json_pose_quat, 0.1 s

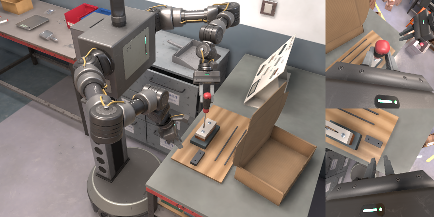R 462 -224 148, 36 22 -90, 53 -85 1, 22. L 498 -37 257, 34 -64 -69, -89 -46 0, 32. Base. Camera 813 -1037 1114, -35 66 -66, 88 47 0
{"right": {"position": [0.462, -0.224, 0.148], "rotation": [0.057, -0.938, -0.270, -0.211], "gripper": 0.022}, "left": {"position": [0.498, -0.037, 0.257], "rotation": [0.203, 0.786, -0.476, 0.338], "gripper": 0.032}, "base": [0.000, 0.000, 0.000]}

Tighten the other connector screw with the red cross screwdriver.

{"left": {"position": [0.497, -0.041, 0.252], "rotation": [0.193, 0.801, -0.452, 0.343], "gripper": 0.020}}
